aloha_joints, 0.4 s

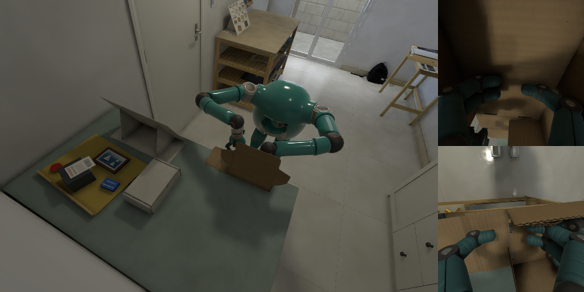R joints 113 65 -61 107 -79 91 160, 497 -110 885, 1 17 -99, -1 99 17, 45, tips 0 -32 129, 12 31 131, -12 31 131. L joints 135 45 -95 84 -63 71 64, 546 -8 854, -4 -20 -98, 100 3 -5, 30, tips 0 24 129, 12 -23 130, -12 -23 131. Torso joints 326. Base. Camera 1229 69 1794, -61 -25 -75, -45 89 7
[2.349, 0.793, -1.653, 1.465, -1.103, 1.237, 1.113, 0.23, 0.000, 0.024, 0.129, 0.012, -0.023, 0.130, -0.012, -0.023, 0.131, 1.968, 1.126, -1.056, 1.871, -1.380, 1.592, 2.784, 0.36, 0.000, -0.032, 0.129, 0.012, 0.031, 0.131, -0.012, 0.031, 0.131, 0.326, 0.000, 0.000, 0.000]

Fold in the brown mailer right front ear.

[2.332, 0.786, -1.662, 1.470, -1.111, 1.218, 1.116, 0.29, 0.000, 0.025, 0.132, 0.012, -0.034, 0.138, -0.012, -0.023, 0.131, 1.971, 1.197, -0.964, 1.771, -1.264, 1.598, 2.654, 0.60, 0.000, -0.045, 0.145, 0.012, 0.050, 0.148, -0.012, 0.045, 0.146, 0.326, 0.000, 0.000, 0.000]
